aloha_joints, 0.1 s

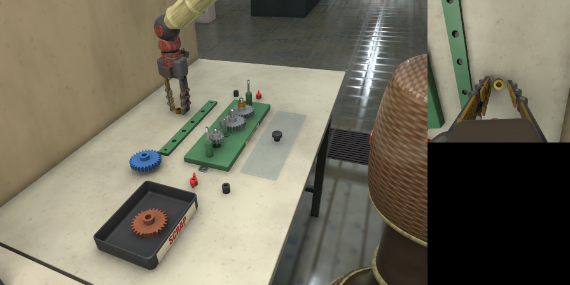R joints -2 74 11 39 0 56 -99, 849 31 26, 1 0 -100, 98 18 1, 42. Torso joints 351. Base. Camera 83 808 571, 52 -65 -55, -81 -58 -8
[-0.035, 1.292, 0.187, 0.675, 0.004, 0.972, -1.722, 0.32, 0.351, 0.000, 0.000, 0.000]

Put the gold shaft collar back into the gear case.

[-0.035, 1.292, 0.187, 0.675, 0.004, 0.973, -1.722, 0.12, 0.351, 0.000, 0.000, 0.000]
